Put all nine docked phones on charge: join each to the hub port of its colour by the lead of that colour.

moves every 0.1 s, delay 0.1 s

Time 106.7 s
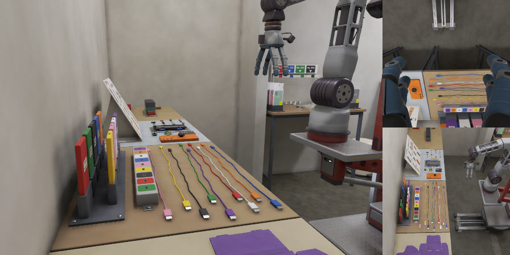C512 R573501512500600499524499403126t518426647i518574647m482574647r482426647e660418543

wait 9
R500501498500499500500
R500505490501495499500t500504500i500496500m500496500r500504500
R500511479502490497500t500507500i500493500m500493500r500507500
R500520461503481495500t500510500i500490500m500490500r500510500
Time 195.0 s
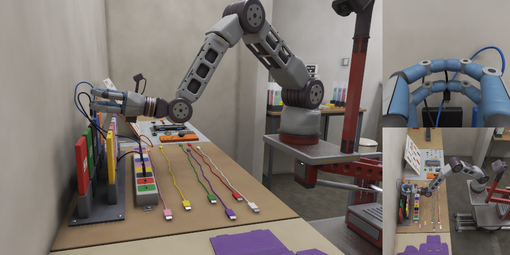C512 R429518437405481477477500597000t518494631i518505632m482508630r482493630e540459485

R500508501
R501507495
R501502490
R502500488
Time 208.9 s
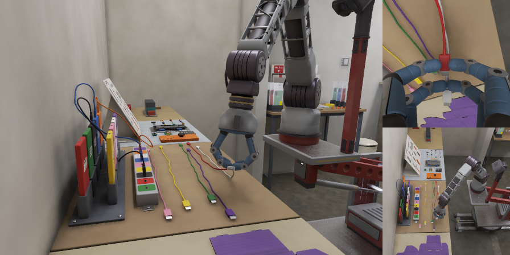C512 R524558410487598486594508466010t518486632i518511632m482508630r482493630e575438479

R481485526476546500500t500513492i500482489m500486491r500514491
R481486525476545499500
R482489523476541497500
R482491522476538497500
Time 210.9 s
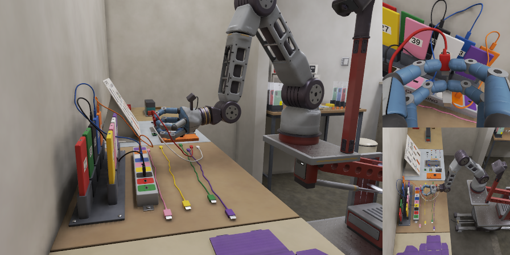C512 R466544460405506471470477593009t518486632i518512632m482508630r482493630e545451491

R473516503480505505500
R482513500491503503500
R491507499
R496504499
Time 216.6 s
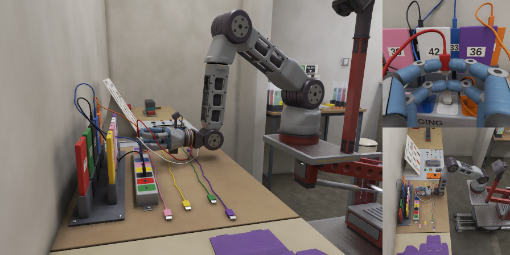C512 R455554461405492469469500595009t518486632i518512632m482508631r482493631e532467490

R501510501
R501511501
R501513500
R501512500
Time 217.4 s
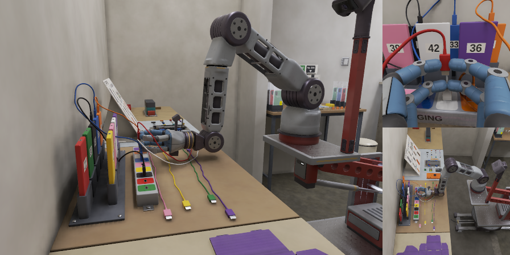C512 R456556461405493469469500595009t518486632i518512632m482508631r482493631e531468489

hold
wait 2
R500501500500500499500
Rt500509494i500487492m500491494r500508494
Rt500504497i500496496m500499498r500499498
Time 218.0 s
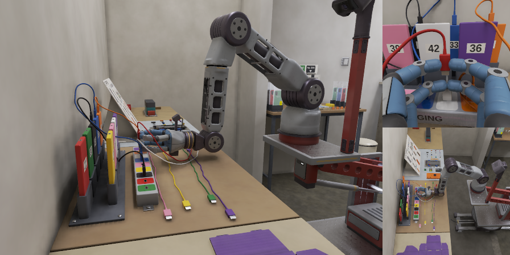C512 R456556461405493469469500595009t518486632i518512632m482508631r482493631e531468489

Rt500501499i500501499m500504500r500494500
Rt500501498i500501498m500505500r500494500
Rm500506500r500494501
Rt500501499m500505501
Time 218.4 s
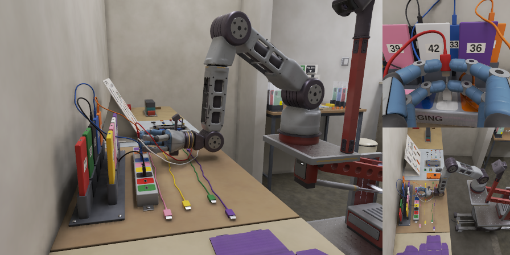C512 R456556461405493469469500595010t518487631i518513631m482510630r482489630e531468489

Rm500505501r500499500
hold
Rt500501500r500501500
Rm500504502
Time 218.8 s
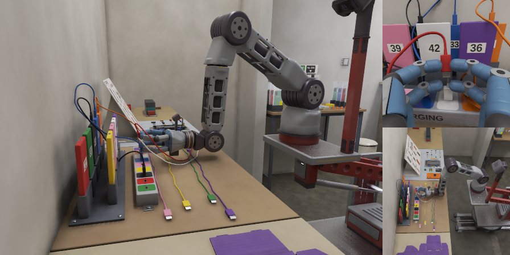C512 R456556461405493469469500595011t518487630i518513631m482512630r482486630e531468489

hold
hold
Ri500498499
Rm500503502
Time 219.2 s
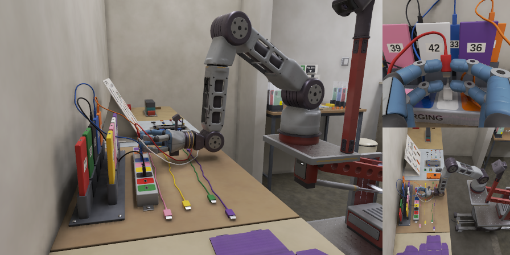C512 R456556461405493469469500595010t518487631i518514631m482514630r482487630e531468489

Rt500501499
R501500501t500501500i500499500m500500501r500502500
R510499502m500495500r500505500
R520498504i500499500m500494499
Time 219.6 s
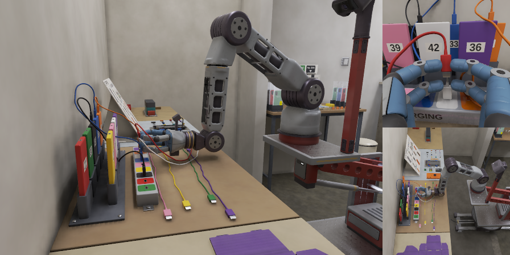C512 R457556462405494469469500595010t518487631i518514631m482514632r482489631e532467489

R525496505i500500499m500494499r500505500
R524495506t500500499m500494499r500505500
R519494505m500495500r500505500
R513494503m500495500r500505500
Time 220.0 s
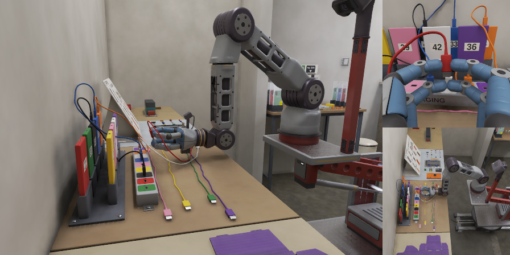C512 R467554464405494469469500595011t518487630i518514630m482507631r482494631e534464488

R507496501t500502499i500498499m500498498r500502498
R502498500t500505498i500494497m500494495r500506495
Rt500507497i500490495m500490493r500510493
Rt500507496i500489494r500510493
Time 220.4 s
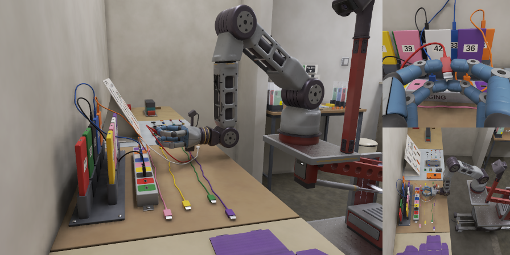C512 R469553465405493469469500595010t518488630i518514630m482507630r482495630e535463488

Rt500508496m500490494r500510494
Ri500488495
R502499500
R509496500501499499500
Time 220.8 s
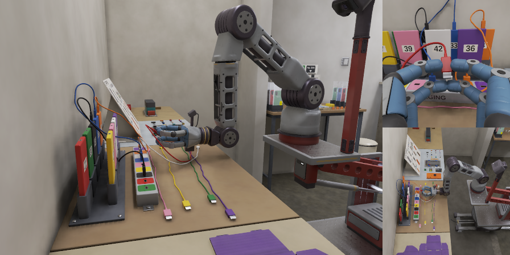C512 R469553465405493469469500595010t519488631i518514631m482506630r482495630e535463488

R518491500504498498500
R531487494516495496500
R542486487531492495500
R543488482541488497500
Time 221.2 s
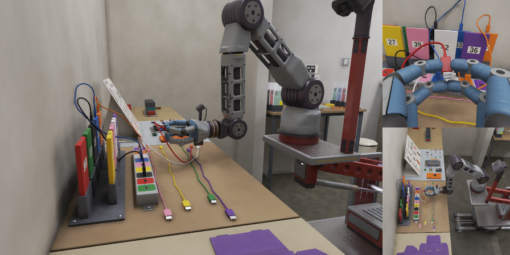C512 R482548462408506462462479590010t519488631i518514631m482506630r482495630e546450490

R538493479544484499500
R532497478545481501500
R529499477544479503500
R525500477543476505500
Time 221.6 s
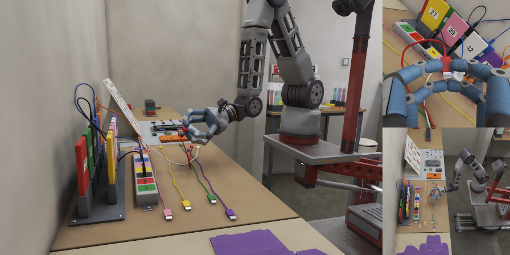C512 R497547452418533453445431547010t519488631i518514631m482506630r482495630e565435495

R523501478542474506500
R521503479540472507500
R520504478538470507500
R518505479537468507500
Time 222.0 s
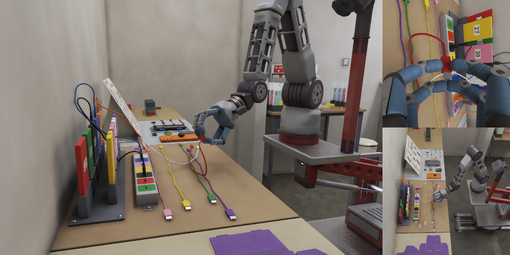C512 R507549443434555449449417476010t519488631i518514631m482506630r482495630e577428499

R517505479536467507500
R515506480534465507500
R515506479533463507500
R514507480531462507500
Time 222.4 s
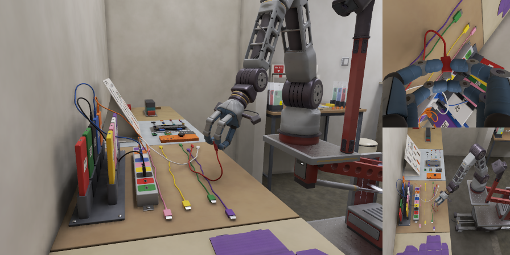C512 R514551435450572452480436426010t519488631i518514631m482506630r482495630e581426500

R514507479530462506500
R511508481528463505500
R512508480525463504500
R512509480524462502500
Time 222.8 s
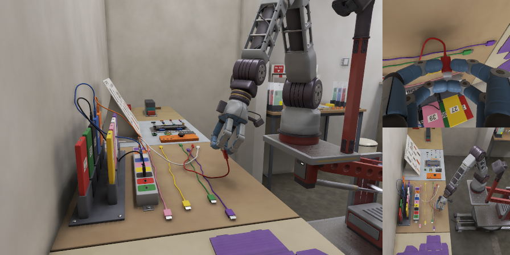C512 R520555426468588465539478411010t519488631i518514631m482506630r482495630e580428494

R512510479524460501500
R511512478523457500500
R511513478523456498500
R511514477522456496500
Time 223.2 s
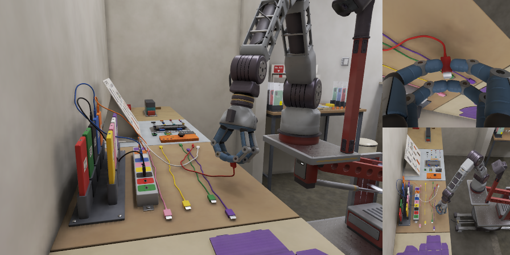C512 R526560417485597483586504449010t519488631i518514631m482506630r482495630e577435483

R510516476521456495500
R510519474519458494500
R510521473516461493500
R509522475511473495500
